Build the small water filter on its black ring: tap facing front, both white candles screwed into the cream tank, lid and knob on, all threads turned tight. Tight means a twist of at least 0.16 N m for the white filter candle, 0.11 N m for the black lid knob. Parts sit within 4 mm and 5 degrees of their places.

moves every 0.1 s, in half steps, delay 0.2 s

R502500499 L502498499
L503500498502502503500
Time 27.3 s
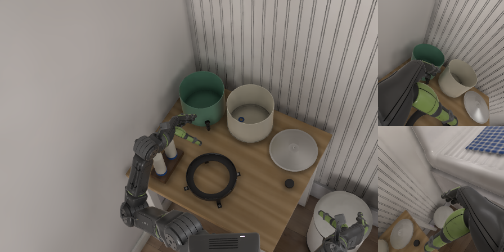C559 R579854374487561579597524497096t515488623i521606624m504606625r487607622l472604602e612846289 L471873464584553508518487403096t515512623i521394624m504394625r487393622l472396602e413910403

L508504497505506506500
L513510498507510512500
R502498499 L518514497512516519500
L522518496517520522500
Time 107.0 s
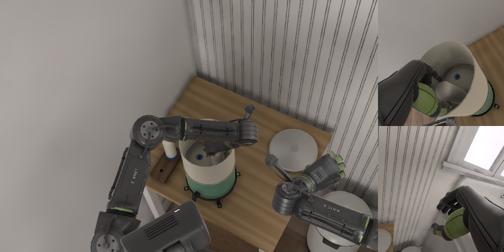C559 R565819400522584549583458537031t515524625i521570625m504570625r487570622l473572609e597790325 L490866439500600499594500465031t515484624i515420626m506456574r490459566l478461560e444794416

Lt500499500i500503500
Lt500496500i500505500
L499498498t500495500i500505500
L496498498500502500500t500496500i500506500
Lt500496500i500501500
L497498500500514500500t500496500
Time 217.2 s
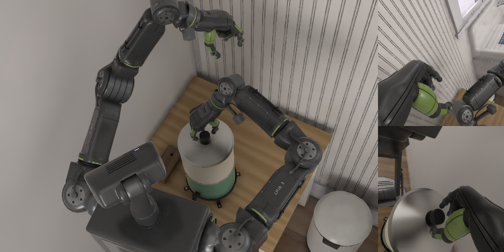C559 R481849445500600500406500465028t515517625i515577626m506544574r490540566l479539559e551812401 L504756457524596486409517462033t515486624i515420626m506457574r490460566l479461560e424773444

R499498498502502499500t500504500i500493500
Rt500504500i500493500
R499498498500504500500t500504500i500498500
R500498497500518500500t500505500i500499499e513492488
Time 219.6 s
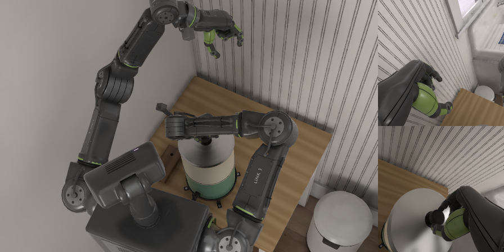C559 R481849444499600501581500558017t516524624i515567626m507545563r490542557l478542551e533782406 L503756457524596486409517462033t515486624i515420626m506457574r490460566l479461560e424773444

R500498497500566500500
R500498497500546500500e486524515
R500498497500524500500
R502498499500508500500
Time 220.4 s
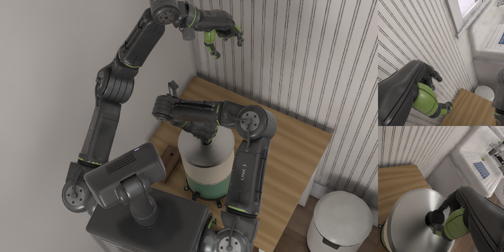C559 R481849444500600500600500498017t516524624i515567626m507545563r490543556l478542551e519780411 L503756457524596486409517462033t515486624i515420626m506457574r490460566l479461560e424773444

R497498500501482502500t500499500i500501500e501488494
R499498498500464500500t500497500i500503500e500462483
R499498498502440499500t500495500i500504500
R500498497500420500500t500491500i501510500m500499504r500498503l500499503
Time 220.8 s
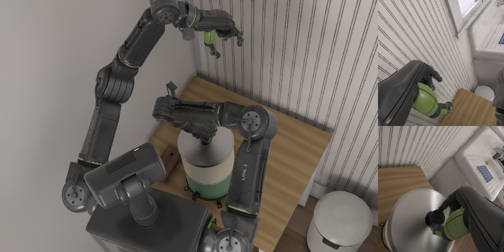C559 R481849445500600500600500508019t516523624i514569626m507545563r490543556l478542551e519780411 L503756458524596486409517462033t515486624i515420626m506457574r490460566l479461560e424773444

R500498497500410500500t499494500i500508500m500500506r500498506
R502498499501404502500t499497500i500505499m500500506r500498506l501498506
R502498499501402502500m500500506r500500502
R500498497500404500500t500501500m500499505r500500502l500500503
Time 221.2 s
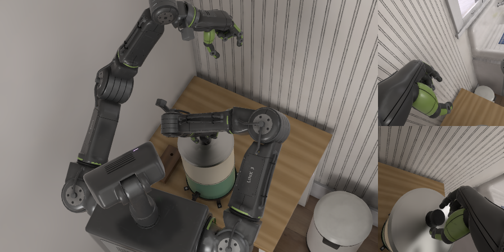C559 R480849445500600500578499563031t515515624i515578626m507544568r490541560l478541554e527776406 L503756457525596486409517462033t515486624i515420626m506457574r490460566l479461560e424773444

R499498496500404500500r500500502l500500502e584520452
R499498496500402500500m500500502r500500504l500500502
R500498497500404500500r500500502
R499500498500408500500r500500502e562532453
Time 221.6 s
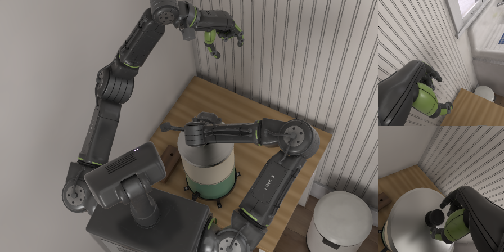C559 R481849444500600500506500600030t515516624i515578625m507543573r490540564l478539559e549780394 L504756457524596486409517462033t515486624i515420626m506457574r490460566l479461560e424773444

R500500500500416503500
R500498500500424503500
R497498500500428500500
R497498500500428500500
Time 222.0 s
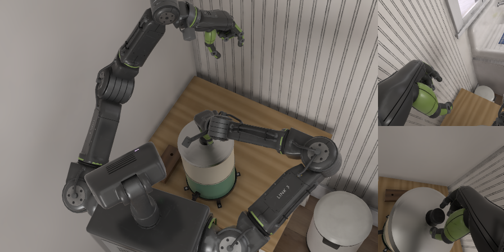C559 R481849444500600500451500587030t515516624i515578625m507544574r490540566l478539559e558785387 L504756457524596486409517462033t515486624i515420626m506457574r490460566l479461560e424773444

R497498500500426500500e514580515
R499498498500420500500e506602525
R500500497500412500500
R499500498501406502500
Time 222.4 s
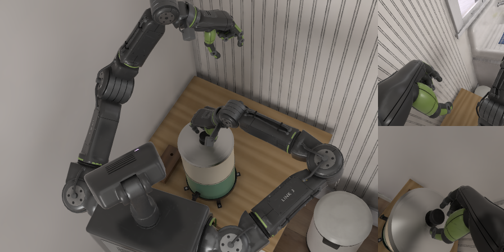C559 R481849445500600500413500550030t515516624i515578625m507544574r490540566l478539559e562796387 L504756457524596486409517462033t515486624i515420626m506457574r490460566l479461560e424773444

R496498498501410502500
R496498498502424499500
R496498498502444499500
R496498498500466500500
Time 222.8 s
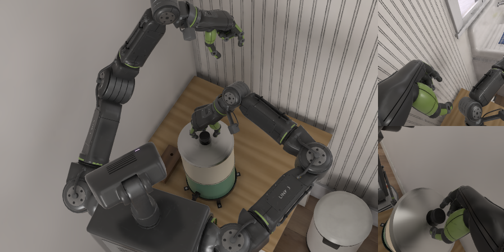C559 R481849445499600500401499486030t515516624i515578625m507544574r490540566l478539559e556809396 L504756457524596486409517462033t515486624i515420626m506457574r490460566l479461560e424773444

R499498498500486500500
hold
hold
hold
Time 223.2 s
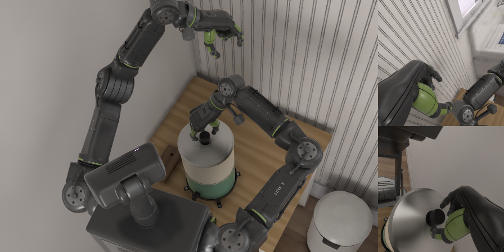C559 R481849445499600500406500465030t515516624i515578625m507544574r490540566l478539559e551811401 L503756457524596486409517462033t515486624i515420626m506457574r490460566l479461560e424773444

R496498498t500505500i500495500
R496498498502502499500
hold
Rt500504500i500496500
R499498498500502500500t500504500i500496500
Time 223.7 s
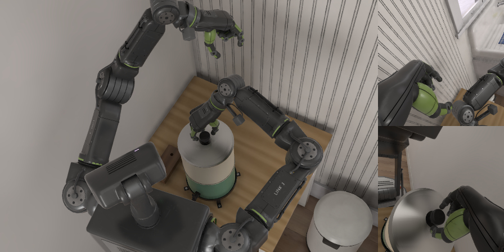C559 R480849445500600501406500466025t515519624i515574625m507544574r490540566l478539559e551811401 L504756457524596486409517462033t515486624i515420626m506457574r490460566l479461560e424773444

R499498498500504500500
R498498497500518500500t500504500i500496500e512490489
R499498498500538500500t500504500i500501500
R500498497500560500500t500502500i500498500
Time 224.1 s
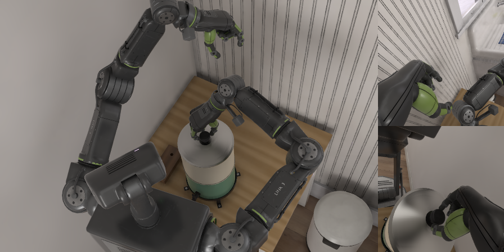C559 R481849445500600501405500467019t515523624i515571625m507544574r490540566l478539559e551811401 L504756457524596486409517462033t515486624i515420626m506457574r490460566l479461560e424773444

R500498497500578500500t501508498i501492498m500500498r500500498l501500499
R498498497500588500500t502513497i502485497m500500497r500500497l501500497
R498498497500592500500t502514496i502485496e526448461
R498498497500588500500t502515496i502484496m500500497r500500497e513436470
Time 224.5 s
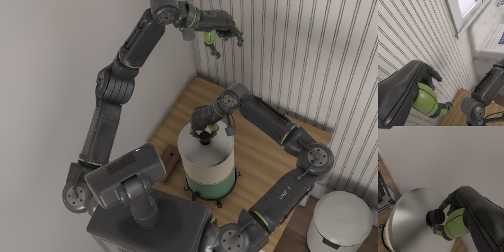C559 R481849445500600500401500517017t514525624i515570625m507544573r490540565l479539559e560806391 L504756457524596486409517462033t515486624i515420626m506457574r490460566l479461560e424773443

R498498497500582500500m500500497r500500497l500500498
R496498498500578500500m500500497l500500498e490442493
R497498500500576500500t503515496m500500497r500500497l500501498
R499498498500576500500
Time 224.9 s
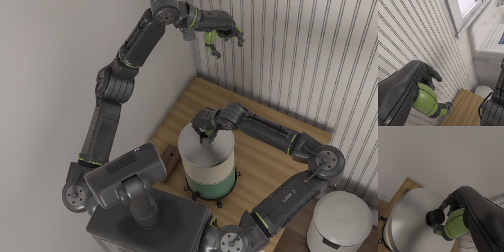C559 R481849444500600501426500567016t514526624i515569625m507544569r490540562l479540556e562796387 L504756457524596486409517462033t515486624i515420626m506457574r490460566l479461560e424773444

R499498498500584500500m500500497r500501497l500501498e461468532
R497498500500594500500
R497498500500598500500m500500497r500501498l500501498
R497498500500598500500e422472556
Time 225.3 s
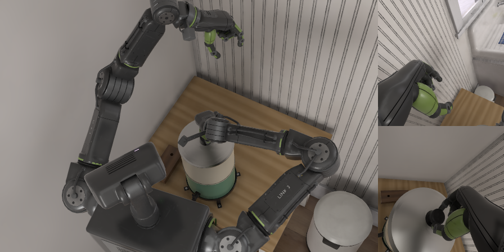C559 R481849444500600500484500599016t516526624i515569625m507544566r490541558l478541553e553785393 L504756457524596486409517462033t515486624i515420626m506457574r490460566l479461560e424773444

R497498500500598500500
R498498497499598498500m500501499r500501499l500500499
R498498497499598498500e418494544
R498498497500598500500
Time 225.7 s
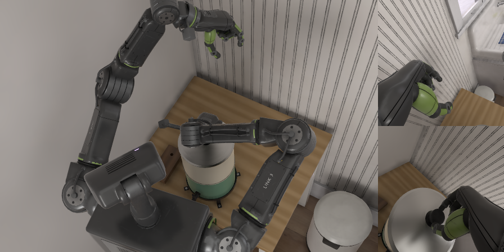C559 R481849444500600501545499589016t516526624i515569625m507544563r490541557l478542552e541781401 L504756457524596486409517462033t515486624i515420626m506457574r490460566l479461560e424773444

R498498497500594500500r499501499e430486523
R500498497498586501500e432476513
R500498497500568500500e455496514
R500498497500548500500e488526517
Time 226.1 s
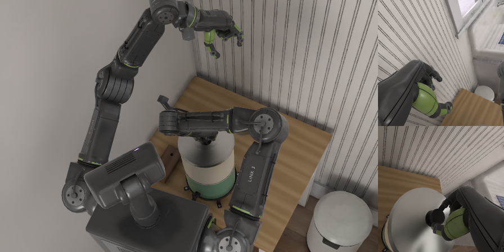C559 R481849444500600501596500530017t516526624i515569625m507545563r490542556l478541551e521778409 L503756457524596486409517462033t515486624i515420626m506457574r490460566l479461560e424773444

R500498497500526500500
R500498497500510500500
hold
hold
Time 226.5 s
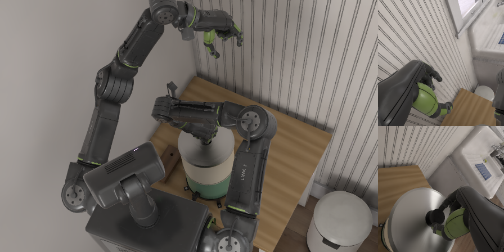C559 R481849444500600501600500500017t516526624i515569625m507545563r490542556l478541551e519781411 L503756458524596486409517462033t515486624i515420626m506457574r490460566l479461560e424773444

hold
hold
R500498500t500509498i501491498
R498498501500496500500t500502500i500498500
